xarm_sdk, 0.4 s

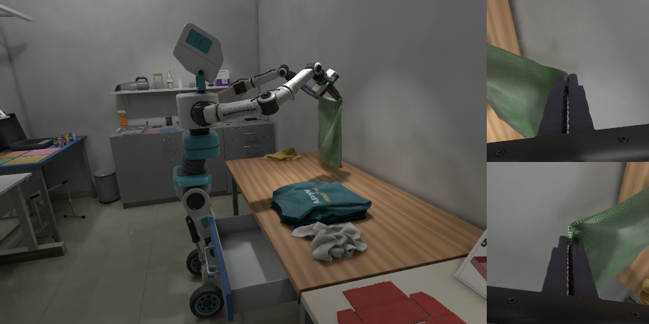R 765 -229 1251, 75 31 -59, -65 16 -74, 3. L 771 16 1248, 75 -24 -61, 65 9 76, 4. Base. Camera -79 -1556 1381, 22 93 -29, 97 -24 -5
right.set_servo_cartesian([765.2, -228.8, 1250.8, -128.5, 18.5, -81.7])
right.set_gripper_position(23)
left.set_servo_cartesian([771.2, 15.7, 1248.2, 128.9, 12.9, 82.5])
left.set_gripper_position(24)
base.move(0.0, 0.0, 0.0)

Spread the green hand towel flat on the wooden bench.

right.set_servo_cartesian([746.4, -234.5, 1209.8, -131.7, 19.1, -82.5])
right.set_gripper_position(33)
left.set_servo_cartesian([754.0, 22.8, 1208.1, 131.8, 13.4, 83.4])
left.set_gripper_position(35)
